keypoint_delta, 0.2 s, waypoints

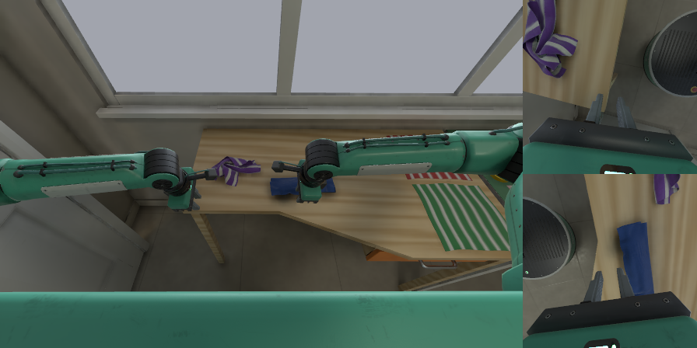R 120 552 349, -7 98 18, 0 -18 98, 27. L -201 564 329, 9 98 17, 1 17 -98, 26. Base. Head 0 52. Camera 1394, 0 79 61, 100 0 0

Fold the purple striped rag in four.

R498500505500500500500499500 L501500503503500500500500500 B500500500 E499500
